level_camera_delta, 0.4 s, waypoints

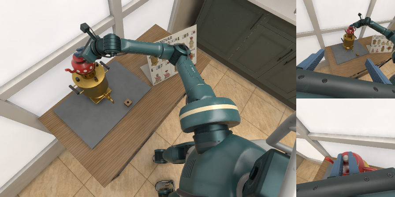R -269 553 460, -81 54 23, 27 0 96, 14. L -74 326 -139, -35 48 80, 93 12 34, 110. Base. Camera 971, 7 91 41, 100 -8 0

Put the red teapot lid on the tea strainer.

R500511500500500500493 L500500500 B500500500
